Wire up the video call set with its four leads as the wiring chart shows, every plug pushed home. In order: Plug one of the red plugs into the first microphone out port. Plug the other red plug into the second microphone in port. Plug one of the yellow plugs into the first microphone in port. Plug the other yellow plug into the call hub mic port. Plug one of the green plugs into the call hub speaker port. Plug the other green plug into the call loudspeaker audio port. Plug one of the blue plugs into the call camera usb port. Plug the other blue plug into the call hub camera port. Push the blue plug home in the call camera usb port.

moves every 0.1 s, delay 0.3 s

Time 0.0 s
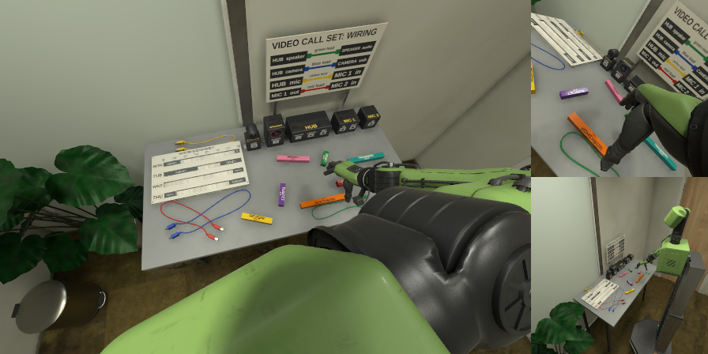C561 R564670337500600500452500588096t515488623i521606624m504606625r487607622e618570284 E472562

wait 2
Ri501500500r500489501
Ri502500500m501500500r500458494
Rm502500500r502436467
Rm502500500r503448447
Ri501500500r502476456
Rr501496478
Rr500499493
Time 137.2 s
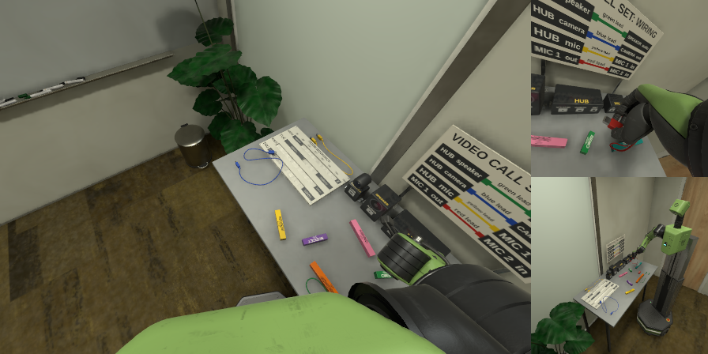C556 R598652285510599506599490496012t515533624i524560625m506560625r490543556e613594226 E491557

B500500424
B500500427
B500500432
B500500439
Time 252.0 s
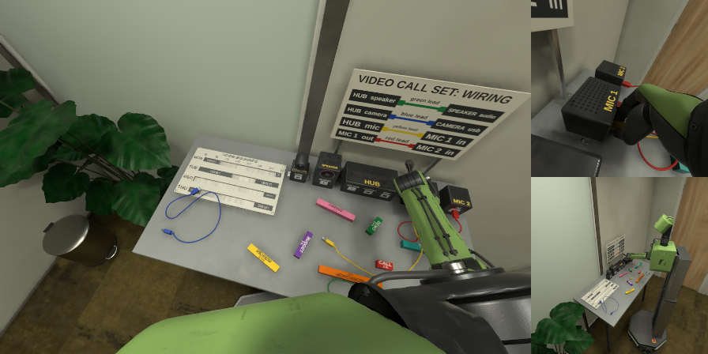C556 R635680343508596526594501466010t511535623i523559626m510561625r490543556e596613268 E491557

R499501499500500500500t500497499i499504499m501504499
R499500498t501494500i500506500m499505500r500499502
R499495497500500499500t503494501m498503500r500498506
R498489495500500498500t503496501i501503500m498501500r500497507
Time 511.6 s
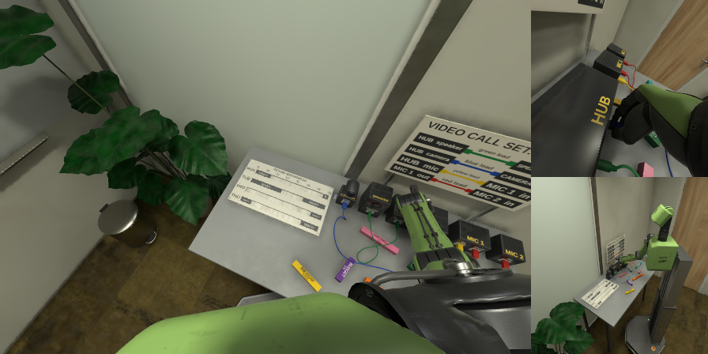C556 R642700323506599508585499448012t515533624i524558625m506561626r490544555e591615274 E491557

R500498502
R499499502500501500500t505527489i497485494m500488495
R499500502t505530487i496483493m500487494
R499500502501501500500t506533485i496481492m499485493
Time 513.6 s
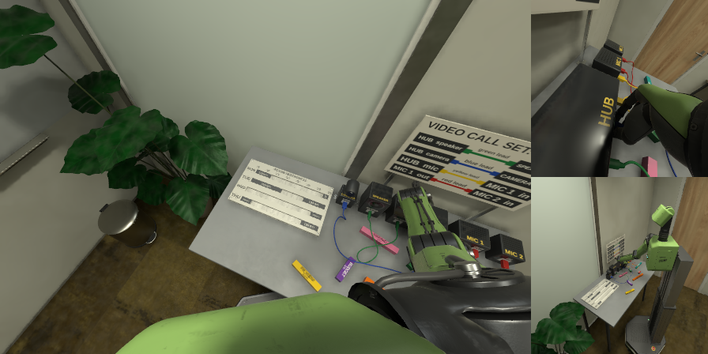C556 R642700326505600508581501441010t513534624i523559626m505560625r490544555e589613281 E491557

hold
R500499506501498500500
R501499506
R502500507501498500500t511540478m494481490
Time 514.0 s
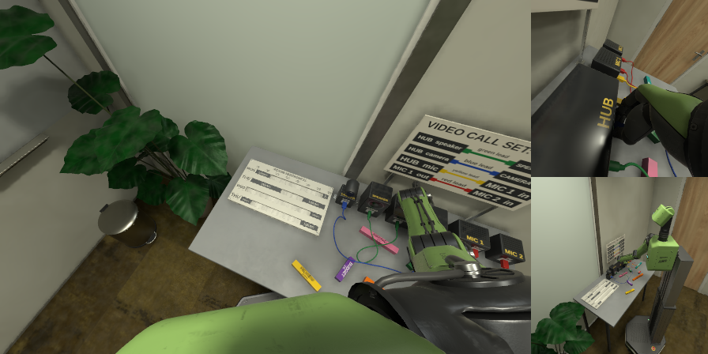C556 R642700325505600508580501441010t513534624i524558625m511561625r490544555e589613281 E491557

R502500508502498500500
R501500508502498500500
R501500507501499501500t515541477m504481491
hold
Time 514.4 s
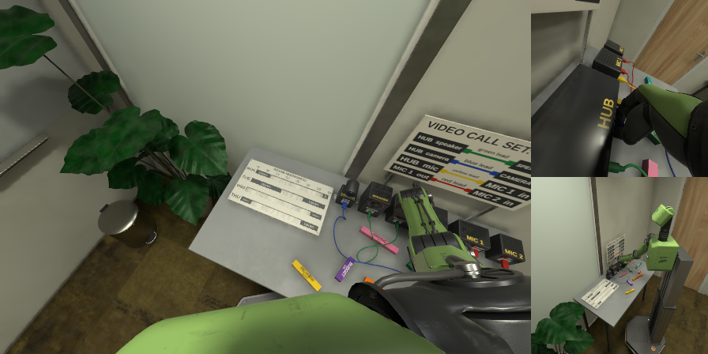C556 R643701326505599509582501442010t510534624i524558625m504561625r490544555e589613282 E491557

hold
Rm496480490
hold
hold
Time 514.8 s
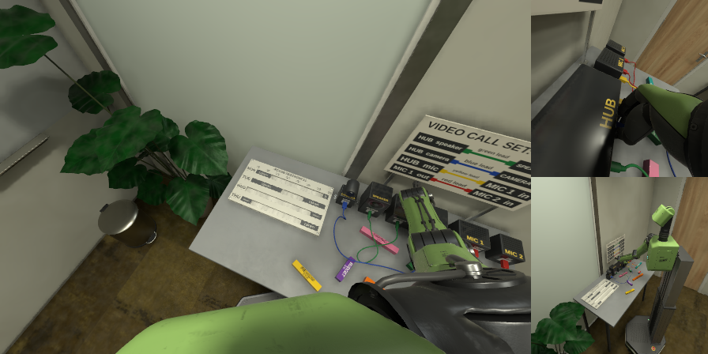C556 R643701326504600509582502443009t511535623i524558625m511561625r490544555e589612283 E491557

R501499509t516541477i495476488m494479489
R501500509502500500500
R501500510
R501499511502500501500t518541477
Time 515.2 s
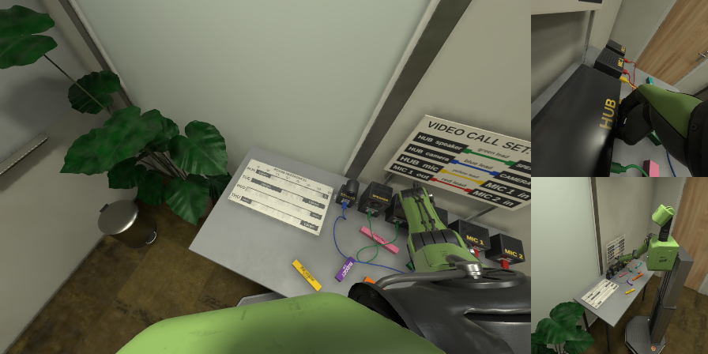C556 R643701326504600509582502443009t510535623i524557625m510561625r490544555e589612283 E491557

hold
hold
hold
R500499506501499500500
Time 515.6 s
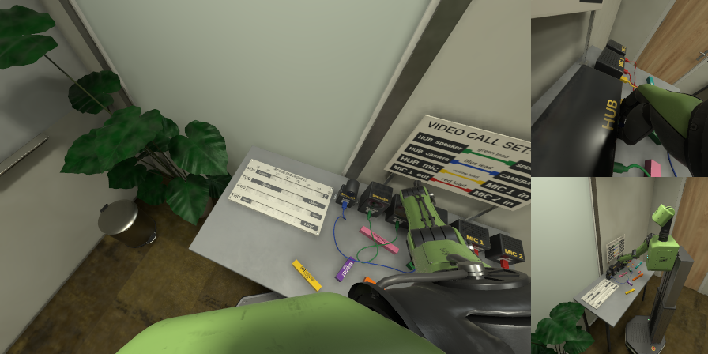C556 R643701327503600509581503442010t511534624i523558625m510561625r490544555e589612285 E491557

R500499504501498499500t518541476m495478488
R500499502500497499500
R500499500500496499500
R500499500500497499500
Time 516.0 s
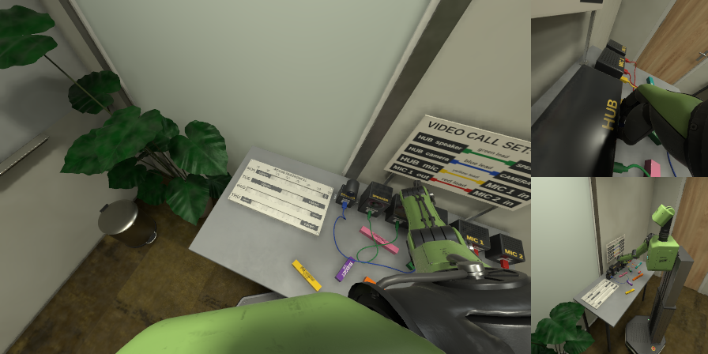C556 R643700327504599509582502443010t512534624i523558625m509561625r490544555e589612283 E491557

Rt517542476m497480489
hold
R501499501
Rt513533485i496481492m494483491
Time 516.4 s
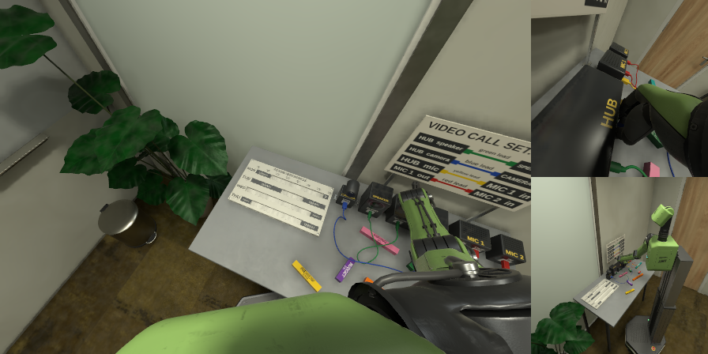C556 R643700326505599509584501446010t514534624i523558625m508560625r490544555e590613279 E491557

Rt505512497i499493498m498494498
Rt500499500i500501500m501501500
R501500500t501499500i501502500m503502500
Rt501498500i500504500m502504500
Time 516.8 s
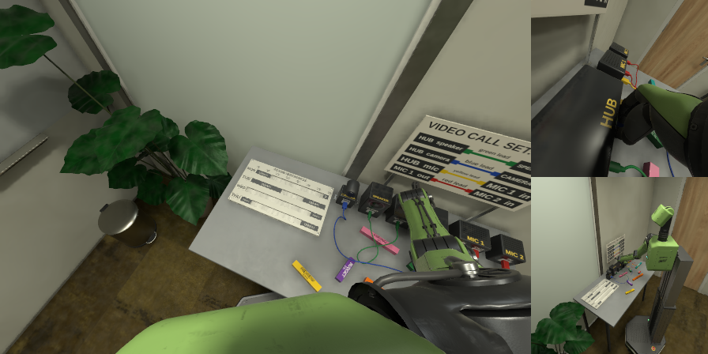C556 R643700326505599509584501446011t514533624i522559625m506559625r490544555e590613279 E491557

Rt501497500i500504500m501504500
Rt501494499i501507500m500507500r500498504
Ri501506500m498505500r500499505
Rt501498500i500506500m498503500r500499506
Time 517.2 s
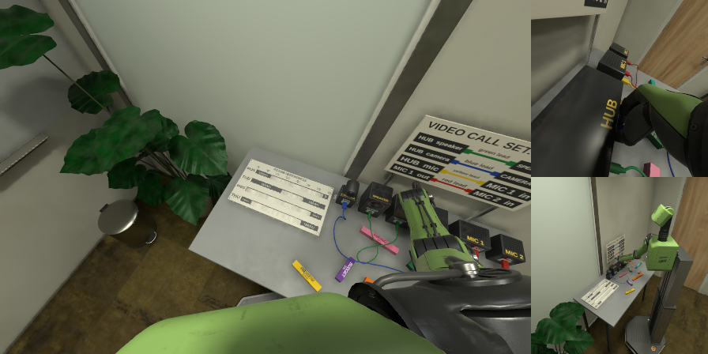C556 R643700326505599509584501446018t514529625i523562625m510563625r490544555e590613279 E491557

Ri500503500m497500500r500499506
Ri499500500r500499505
R499500500t500501500i500499500r500498504
R499500499
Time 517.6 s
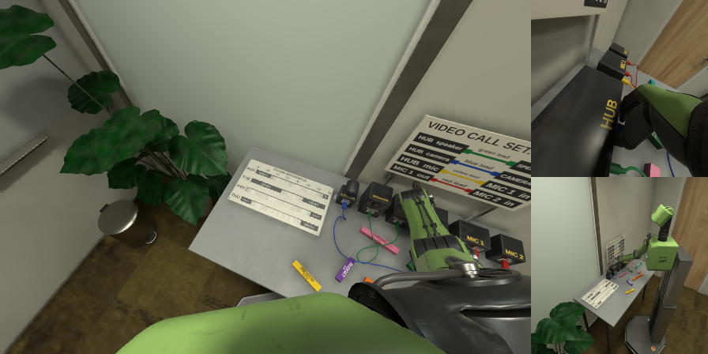C556 R643700326505599509584501446028t515525624i524569625m508568625r490542562e590613279 E491557

R499500498
R499499498500500499500
R498495497
R497490495499500497500
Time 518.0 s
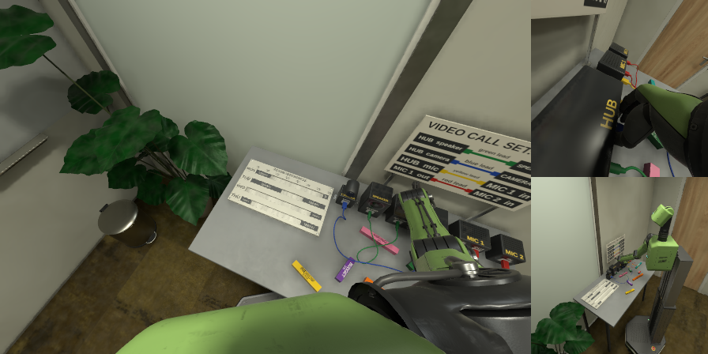C556 R643700326505599509584501446027t515526624i524568625m507567625r490540566e590613279 E491557

R495481491498500495500
R492475484497500494500
R488476477498499493500
R486482472499499494500
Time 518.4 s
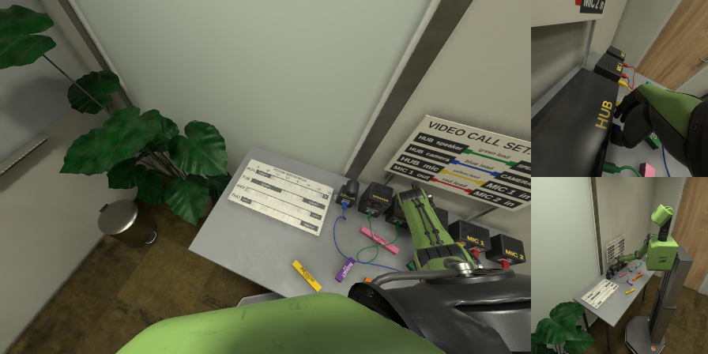C556 R642696323510599508584496446027t515526624i524568625m507567625r490540566e592615271 E491557

R489489477499499496500
R494495487
R497499495500500499500
R499500499500500500500
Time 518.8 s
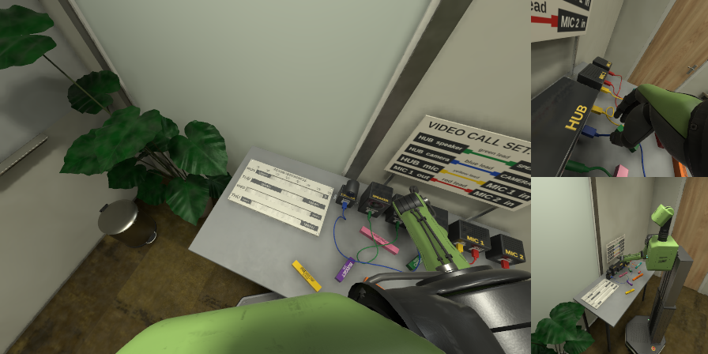C556 R637687313518598506584488447027t515526624i524568625m506567625r490540566e597615256 E491557

R500500501
hold
hold
hold
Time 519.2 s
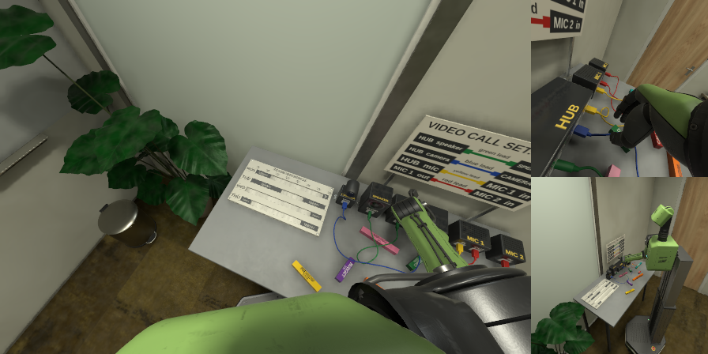C556 R637687312519598506584487448027t515526624i524568625m506567625r490540566e598614254 E491557

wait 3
R506514515502496504500t500502500i500498500m500499500
R512527529504492507500t501506499i500497499m500497499
R511527527503493507500t500502500i500498500m500499500
R507521517502497505500t501507498i500497499m500496499r500500499
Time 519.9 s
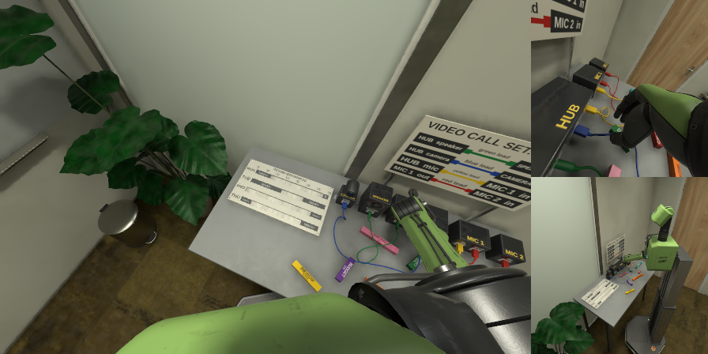C556 R637688313518598506585488448027t515526624i524568625m506567625r490540566e597615257 E491557

R504515509502499503500t500498501i500500501m500500501r500500501
R502510504501500502500
R501505501501500501500r500500501
R500502501m500501500
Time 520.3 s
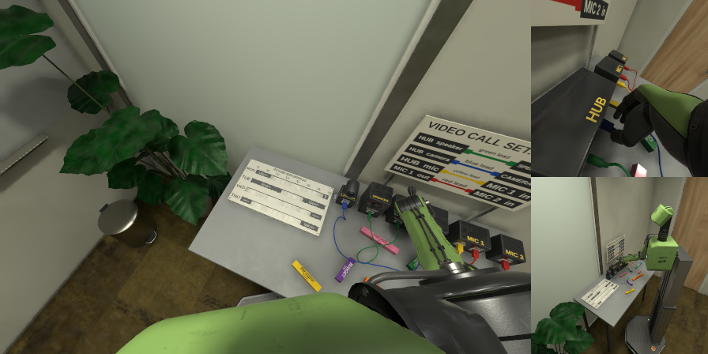C557 R641699322508599511589498454018t515531623i524564625m506564625r490540565e592616267 E491557

hold
R500500500
hold
hold
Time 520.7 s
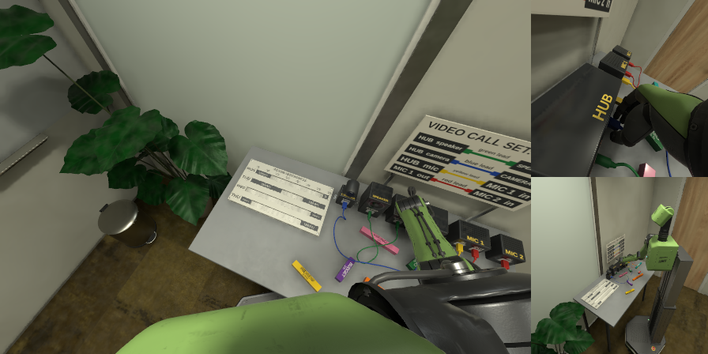C556 R641701324506599512589500455023t515528625i524565626m507565626r490540566e592616269 E491557

Rt500507500i500493500m500495500
hold
Rt500507500i500493500m500494500
Rt500501499i500498499m500494500
Rt500501499m500494500
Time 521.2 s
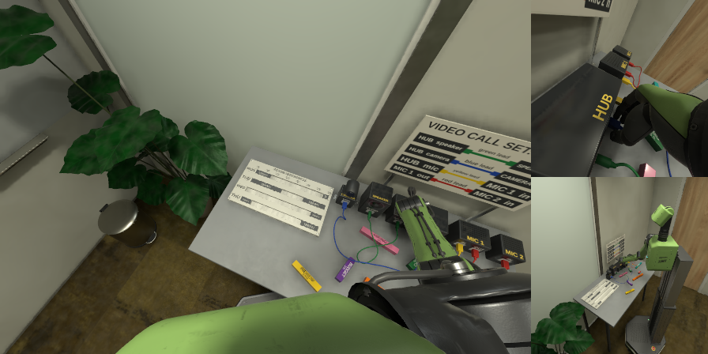C556 R641701324506599512589500455015t515532625i524562626m507562626r490540566e592616269 E491557

Rt500508498i499493498m500498499r500500499
Rt501518495i498490497m499496497r500500497
Rt501520494i498489497m499495496
Rr500500497
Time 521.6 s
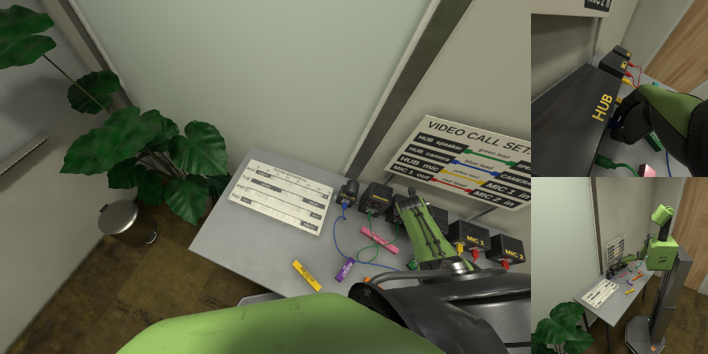C556 R641701323506599512589500454013t515531625i524560626m507558626r490540566e592616269 E491557

Rt502519494i498487496m500493497r500500497
Rt503520493i497485495m500493497r500500497
Rt503522491i497484494r500500497
Rt503522491m500491496r500500497
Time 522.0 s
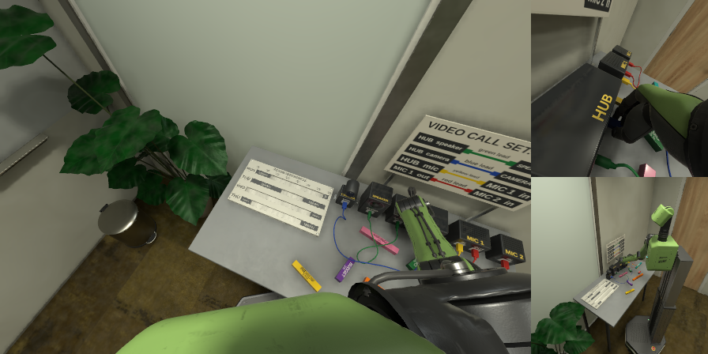C556 R641701323506599512589500454010t515535624i525561626m506558624r490540562e592616269 E491557

R500500501t504529487i496481493m499488494
R500500503500500500500t504531486i496480492r500501498
R499499505500501501500m499487494r500501498
R499499506500502501500
R500499508501502501500
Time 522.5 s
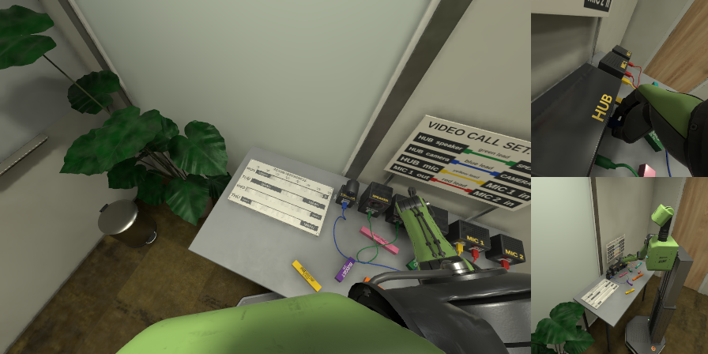C556 R641701324506599512589500454009t514535624i524561626m506557624r490540559e592616270 E491557

R500499510501502501500r500501499
R500498510
R500498510502501500500
R500498510502500500500t506531486m500486493r499501499
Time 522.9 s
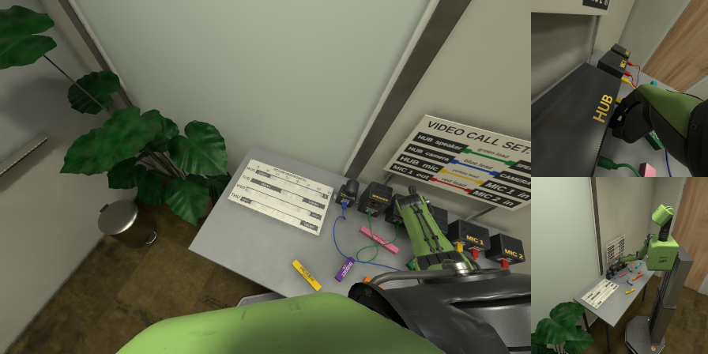C556 R641701325506599512587501451008t513536624i526560626m505558625r490541557e591615274 E491557

hold
hold
R500498512t506535483i494478491m499484492
R500498513502500500500t507535482
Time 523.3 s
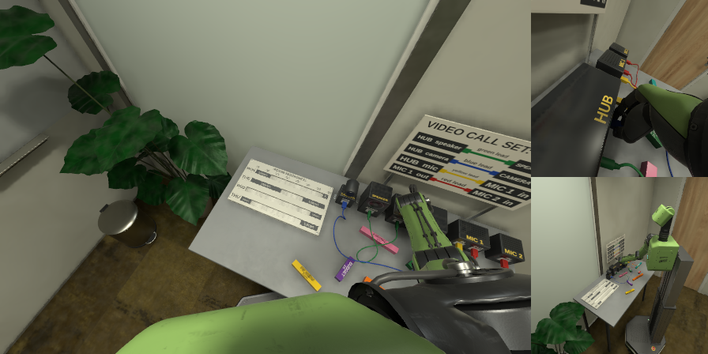C556 R641701325506599511586501449008t513536624i526560626m506558625r489543556e590615275 E491557

R500497514t507535482i495477491
R500497514m499483491
R500498514502499500500
hold
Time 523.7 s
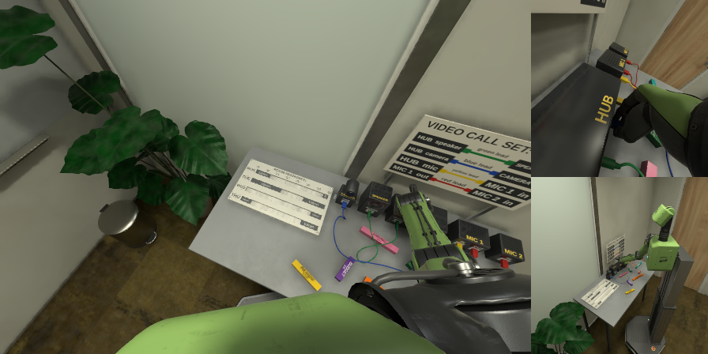C556 R641701326506599511586501448008t512537624i523561627m506559625r489543555e590615276 E491557

hold
hold
R499499509502496500500
R499500506501493500500
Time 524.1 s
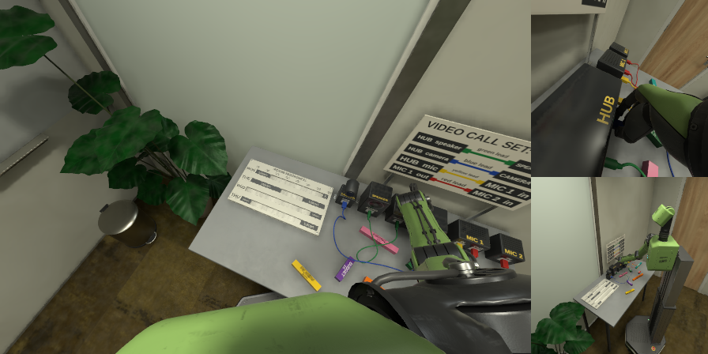C556 R641701326505599511585501448008t510538623i525561627m501559625r489543555e590615277 E491557

R499500504
R499501502
R499501503501499500500
R499501503501499500500
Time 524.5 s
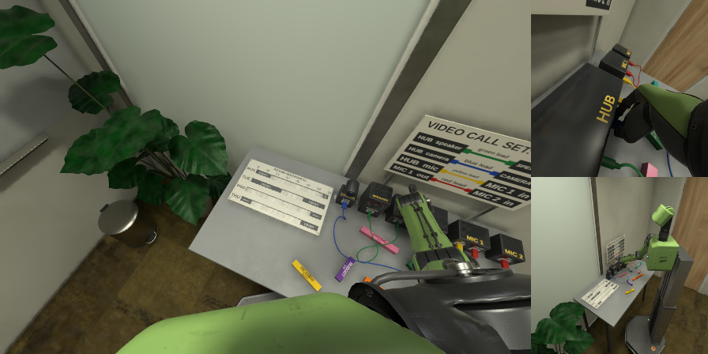C556 R641701325505599511588501453008t511537624i525561627m501558625r489543555e591615273 E491557

hold
hold
R499501502t507531485i495479491m504485492r500500501
R499501500t505516494i497489496m504493496r501499505
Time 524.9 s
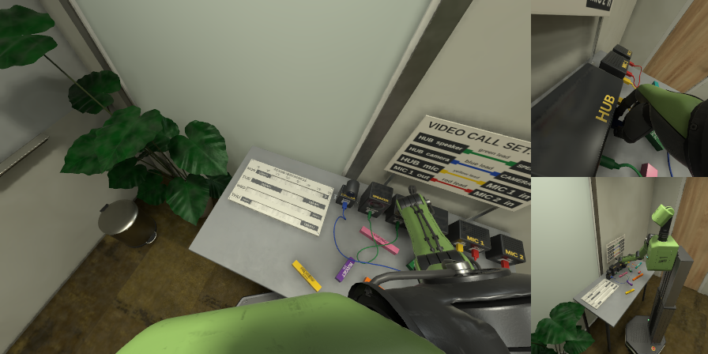C556 R642701325506599512588501453008t511537624i525561627m501558625r489543555e591615272 E491557

Rt504497499i499502498m503504499r501498508
Rt503490500i500506498m501509500r500500507
R499500500t503489501i500506499m501510501r500499506
R500498500500500499500t501490501i500505499m501509501
R499495497t500496500i500501500m501504500
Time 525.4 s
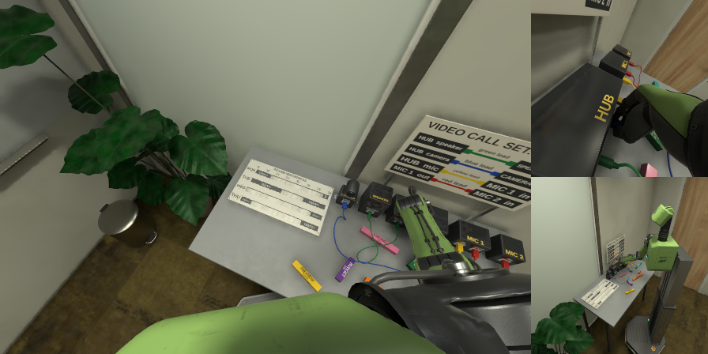C556 R641701324506599512588501453010t513536624i524562626m505559624r490541560e591616271 E491557

R498490495500500498500t499500500m501499500
R495481490499500496500
R493474486499500494500t500501500
R490476480499499494500
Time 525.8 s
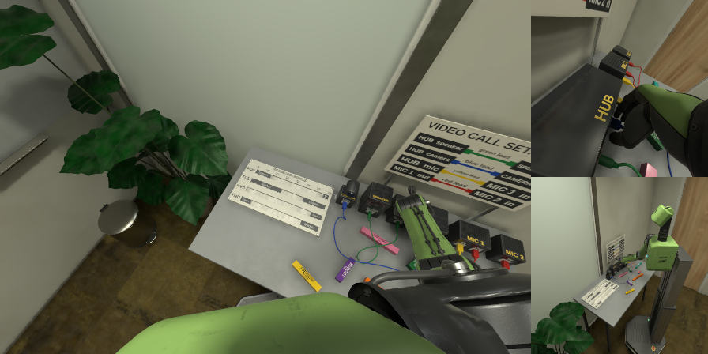C556 R641700323507599512589499453029t515525624i524568625m506570625r490540566e592616267 E491557

R489483477500499495500
R491490482
R495495489500500498500
R497498496
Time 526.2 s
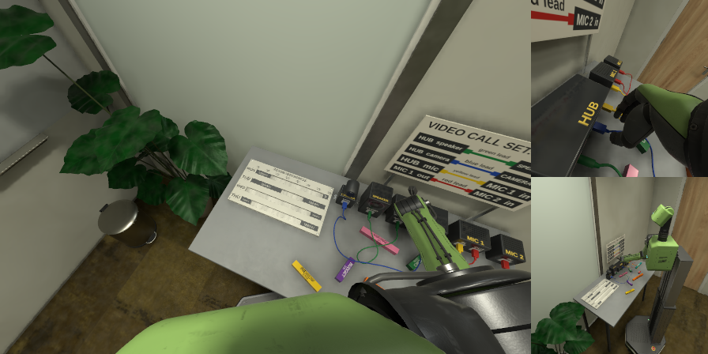C556 R638690317515598511589492454026t515526624i524567625m507568625r490540566e598614254 E491557

R499500499
hold
hold
hold
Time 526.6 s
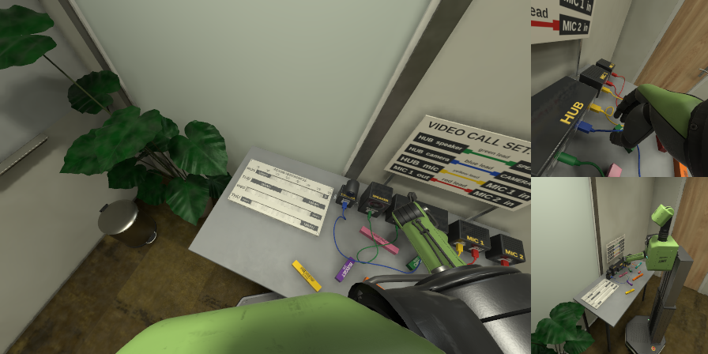C556 R636688312517598512588490454026t515526624i524567625m507568625r490540566e599613251 E491557

hold
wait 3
R486496497500505500500t500502500i500498500m500498500
R471493494501511500500t500506499m500497499
R464493493501513501500t500501500m500499500
